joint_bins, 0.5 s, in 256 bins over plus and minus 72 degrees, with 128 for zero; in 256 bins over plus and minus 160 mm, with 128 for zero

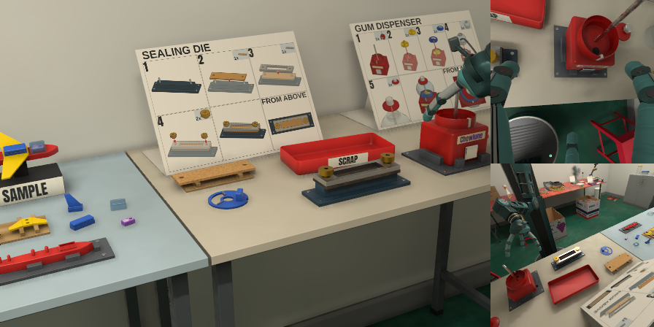R joints 44 4 111 46 -92 76, 448 -222 151, 46 -28 -84, -52 -86 0, 148, tips 0 -84 153, 73 42 153, -73 42 153. Torso joints 770. Base. Camera -353 715 517, 82 -43 -37, -48 -88 -4

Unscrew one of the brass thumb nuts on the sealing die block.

128 128 128 128 128 128 255 128 128 128 128 128 128 128 128 128 128 150 131 155
